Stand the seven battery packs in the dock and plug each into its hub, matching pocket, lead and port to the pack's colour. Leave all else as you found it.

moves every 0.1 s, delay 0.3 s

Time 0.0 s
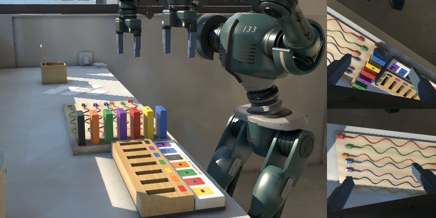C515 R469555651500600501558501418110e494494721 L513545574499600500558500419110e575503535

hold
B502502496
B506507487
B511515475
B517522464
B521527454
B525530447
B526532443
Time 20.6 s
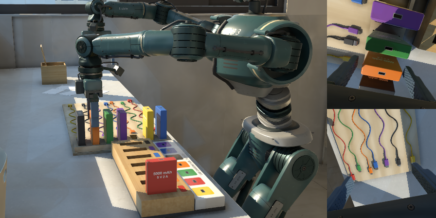C515 R437568672503600491404500472110e501518713 L451592550500600500528500404085e516530515

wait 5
L500500499500500500460
L500500499500500500460
L500500500500500500460
L500500500500500500460
L500500500500500500460
L500500500500499500490
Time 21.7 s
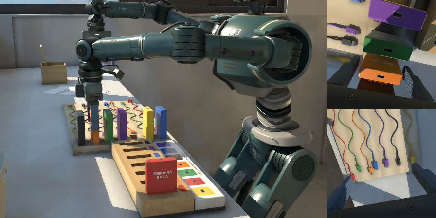C515 R437568672503600491404500472110e501518713 L451592549500600500528500404077e516531515

L500500500500499500490
L500500500500500500490
L500499500
L500498500
L500490500
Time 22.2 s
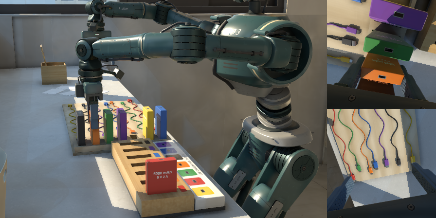C515 R437568672503600491404500472110e501518713 L451592550500600500528500404061e516531515

L500479499
L501472494500497500500
L504471484500492500500e509482491
L509478471500485500500
L514488456500478500500
L520496447500473500500
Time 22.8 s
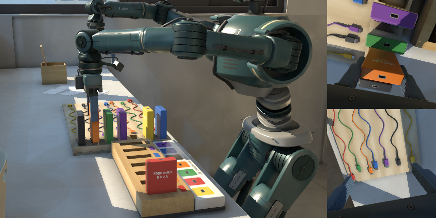C515 R437568672503600491404500472110e501518713 L451585549500600500530500404061e517528514

L526499445499471500500
L531499446499471499500
L533499446500471499500
L533500446500470500500e540499469
L533500446500470500500e540500473
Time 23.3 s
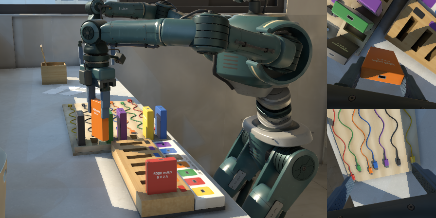C515 R437568672503600491404500472110e501519713 L460579526499600500565500424061e529523499

L533499447500471499500e540502477
L533500447499471499500
L533500446499471500500
L534500446500471500500
L532500450500473500500
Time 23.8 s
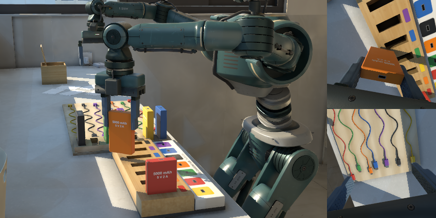C515 R437568672503599490404500472110e501519714 L480579495500600500597500474061e555524481

L526502458500476499500
L518503470499483499500
L510503484499491500500
L504502494
L501500498500499500500
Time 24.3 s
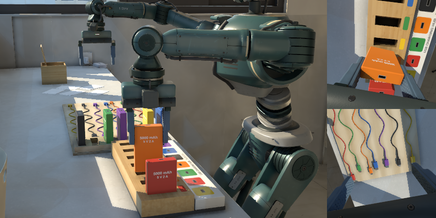C515 R437568672503600490404500472110e501519713 L496580470500600501597500523061e571529476

hold
hold
hold
L500501501
L499503501
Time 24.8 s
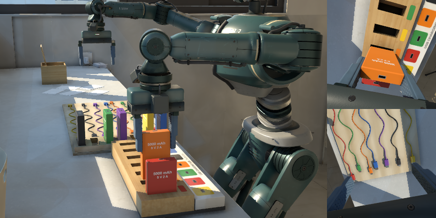C515 R437568672503600491404500472110e501519713 L498581467500600500596500528061e572529475

L500506500
L500509500501501501500
L500512500
L500514501e501499500
L500515501
L500515500
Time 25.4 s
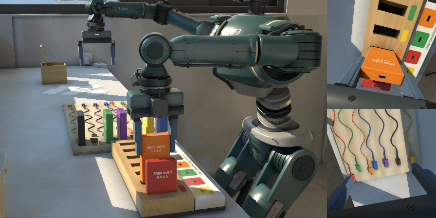C515 R437568672503600491404500472110e501519713 L498584467499600501596500527061e572530475

L500512500
hold
hold
hold
L500515501
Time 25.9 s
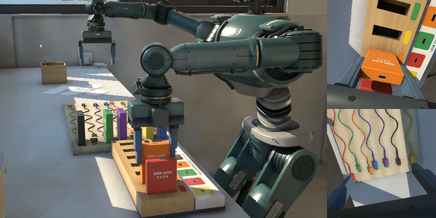C515 R437568672503600490404500472110e501519713 L498588467499600500596501527061e572530475

L500524501
L500525500
L500520500
L500518500
L500517500
L500510500
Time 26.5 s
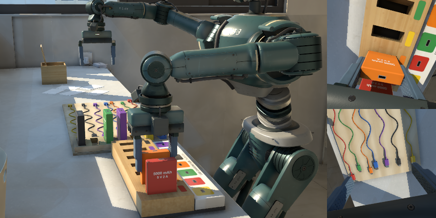C515 R437568672503599490404500472110e501518713 L498592467499600500596501527061e572531475

L500503500
L500502501
hold
L500501501
hold
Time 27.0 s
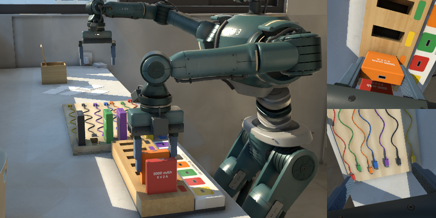C515 R437568672503600490404500472110e501519714 L498592467499600500596501527061e572532475

L500502501500500500524
hold
hold
hold
hold
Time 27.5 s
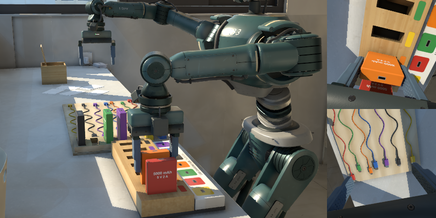C515 R437568672503600491404500472110e501519713 L498593468499600500596501527075e572532475

hold
L500499500
L500493500
L500485500
L499475504500502500500
L499469512500505499500
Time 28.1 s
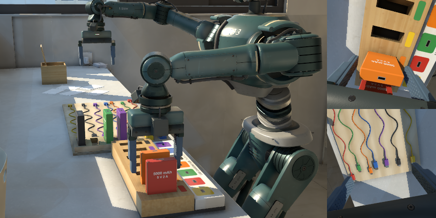C515 R437568672503600491404500472110e501519713 L498592468499600500596501527085e572531475

L498474527500513500500
L497484541500520500500
L496494552500525500500
L495499559500528499500e487492504
L495501561500529499500e481490506
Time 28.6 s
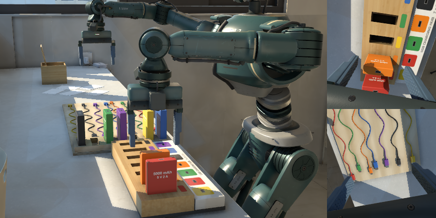C515 R437568672503600491404500472110e501519713 L497580475499600500599501514085e572529475

L495501561500530500500e479491507
L496501560501529500500e475492509
L496501560501529500500e472492511
L495501561501529500500e468492514
L495501561501529500500e465492518
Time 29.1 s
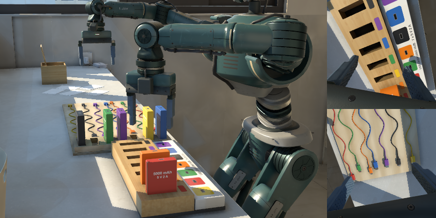C515 R437568672503600491404500472110e501519713 L494579510500600500591500458085e562524479

L495501561500529500500e463491522
L495501560500529500500
L496501558501528500500
L496501554501526500500
L497500541501520500500
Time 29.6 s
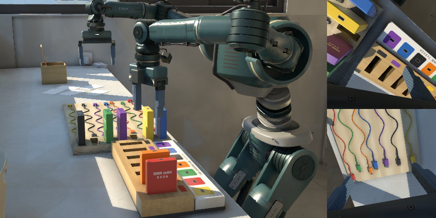C515 R437568672503600491404500472110e501518713 L491580542500600499556499417085e542519489

L498500526500512500500
L499500512500505500500
hold
L500500499501500500500
L500500499
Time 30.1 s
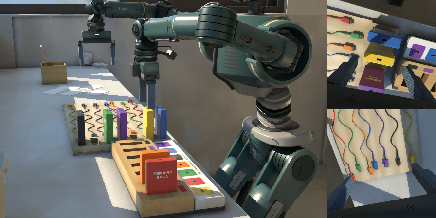C515 R437568672503600491404500472110e501518713 L489580561500600499528499404085e531519499

L500501500
L500506500
L500513500e499502500
L500521500
L501525501
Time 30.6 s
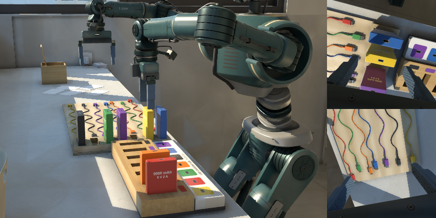C515 R437568672503600491404500472110e501518713 L489581561500600500528500404085e530520499

L501523501
L500517501
L500509501
hold
hold
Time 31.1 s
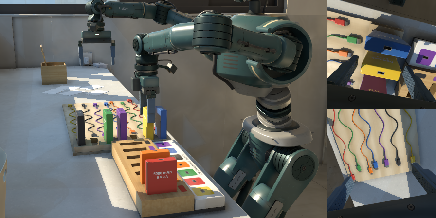C515 R437568672503600491404500472110e501518714 L489592561500600500528500404085e529524499

L500500500500500500460
L500500500500500500460
L500500500500500500460
L500500500500500500460
L500500500500500500460
L500500500500500500490
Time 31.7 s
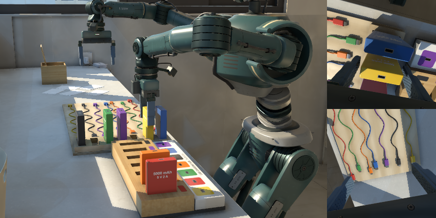C515 R437568672503600491404500472110e501518714 L489592561500600500528500404068e529524499

L500500500500500500490
L500499500500500500490
L500496500
L500486499
L500477498
L502472492500496500500
L504472484499490500500
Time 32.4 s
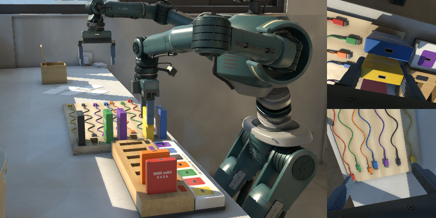C515 R437568672503600491404500472110e501518714 L489592561500600500528500404061e529524499

L507481471500483500500e524489482
L509491459500477500500
L509497451500472500500
L506499448499470500500
L502500446499470500500
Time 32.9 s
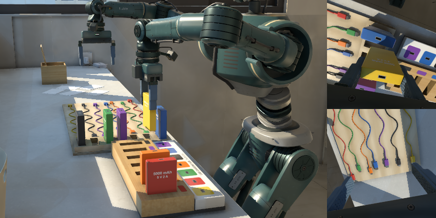C515 R437568672503599490404500472110e501519713 L492579552500600500545500411061e539518492

L500500445499470500500
L499500444500470500500e530506485
L499500445500470500500e527505488
L499500445499470500500e522506491
L499500445499470500500e519506493
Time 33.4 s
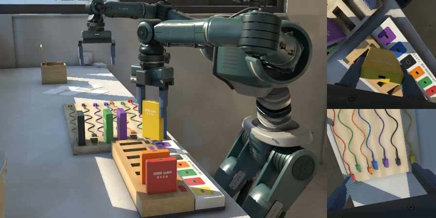C515 R437568672503600490404500472110e501518714 L494579524500600500585500447061e557523481

L499500445500470500500
L499500446500470500500
L499502453499474500500
L499503462499479500500
L500503477499488500500
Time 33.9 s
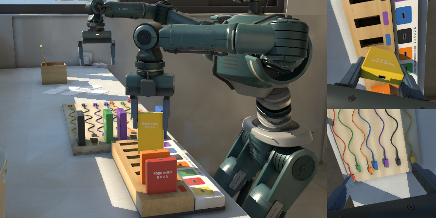C515 R437568672503600491404500472110e501519714 L494579497500600501600500495061e566525477

L500503490500494500500
hold
hold
L500500500
hold
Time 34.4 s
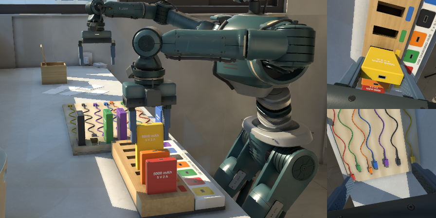C515 R437568672503600491404500472110e501519713 L494581480500600500596500527061e569527476

hold
L500502500
L500505499
L500510499
L500514499500500501500
L500515500
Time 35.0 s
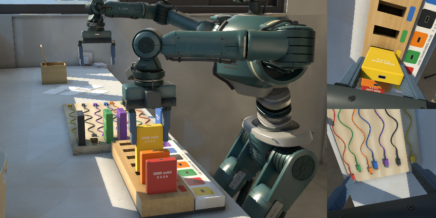C515 R437568672503600491404500472110e501519713 L494582480500600500596500527061e569528476

L500517500
L500516500
hold
hold
hold
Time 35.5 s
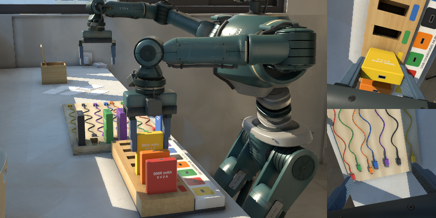C515 R437568672503599490404500472110e501518713 L494586480499600500596501527061e569529476

L500519499
L500528500e497503500
L500530500
L500524500
L501518500
L501517500
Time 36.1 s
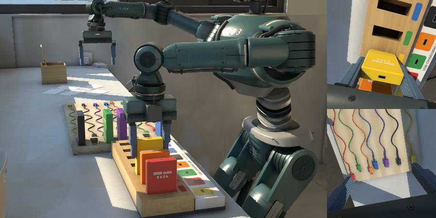C515 R437568672503599490404500472110e501518713 L494591480499600500596501527061e569530476

L501510500
L501503500
L500501500
hold
L500501500
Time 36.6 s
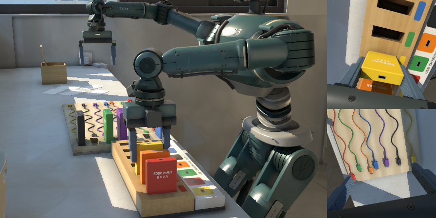C515 R437568672503600490404500472110e501519714 L494592480499600500596501527061e569530476

hold
L500502500500500499524
hold
L500501500
hold
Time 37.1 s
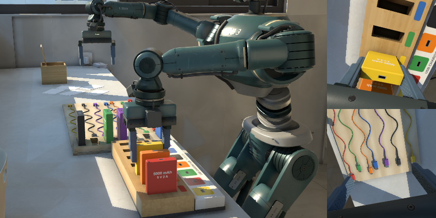C515 R437568672503600490404500472110e501518713 L494592480499600500596501527064e569530476

hold
hold
L500499500
L500494500
L500486500
L499475503500502500500
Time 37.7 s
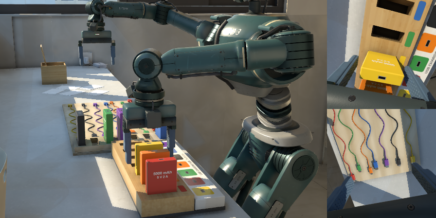C515 R437568672503600491404500472110e501518713 L494592480500600500596500527085e568530476

L496469509500506500500
L491474521500513500500
L486484532500519500500
L482494541500525500500e476490509
L479499546500528500500e473490511
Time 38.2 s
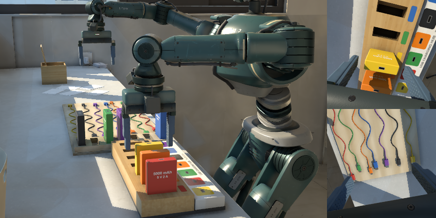C515 R437568672503600491404500472110e501518713 L493583482499600500597500524085e568528476

L479501548500529500500e470493513
L479502548501529500500e468495515
L479502548501529500500
L479501548500529500500
L479501548500529500500
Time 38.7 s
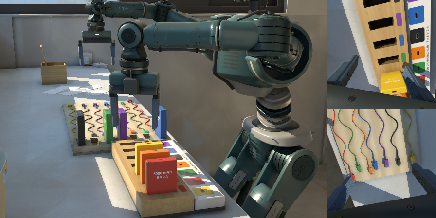C515 R437568672503600491404500472110e501518713 L484579503499600500598500479085e555523481

L478501548500529500500
L478501547501529500500
L479501547501529500500e469498530
L480501546500528500500
L482501543500526501500
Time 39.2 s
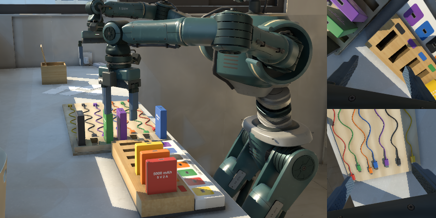C515 R437568672503600491404500472110e501518714 L471579531500600500569500428085e533522495

L486502532501520501500
L491501520501513500500
L496500509500506500500
hold
hold
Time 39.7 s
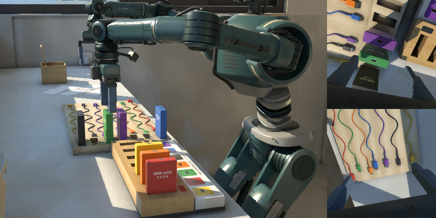C515 R437568672503600491404500472110e501518714 L462580550500600500533500406085e522522507

hold
L499506500
L499513500
L500521500
L500525500
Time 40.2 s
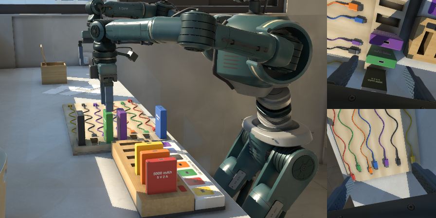C515 R437568672503600491404500472110e501518713 L460580553500600500528500404085e521522509

L500523500
L500517500
L500509500
hold
hold
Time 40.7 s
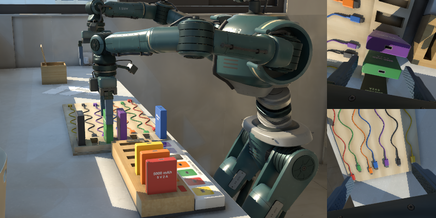C515 R437568672503600491404500472110e501518714 L460591553500600500528500404085e520528509

L500500500500500500460
L500500500500500500460
L500500500500500500460
L500500500500500500460
L500499500500500500460
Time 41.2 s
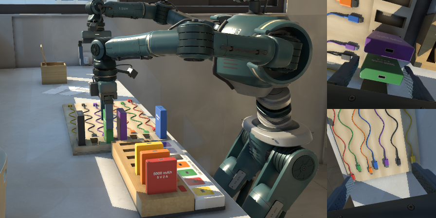C515 R437568672503600491404500472110e501518714 L460592553500600500528500404073e520529509

L500500500500500500490
L500499500500501500490
L500498500500500500490
L500495500
L500486500
L500477499
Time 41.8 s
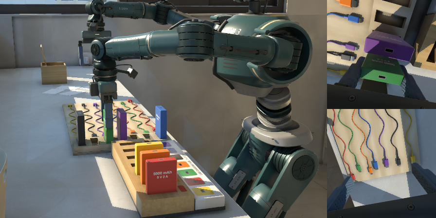C515 R437568672503600491404500472110e501518714 L460592553500600500527500404061e520529509

L502471493500496500500
L504473485500490500500e509485492
L507481475500482500500e514488485
L510492466500476500500e518493479
L513498460500472500500e522496475
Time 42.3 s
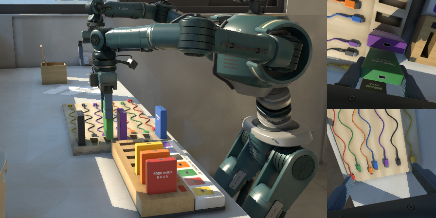C515 R437568672503600490404500472110e501518714 L461582551500600500532500405061e522523507

L515499459500471500500
L518500459499470499500
L521500460499470499500
L522500460500470500500
L523500460500470500500
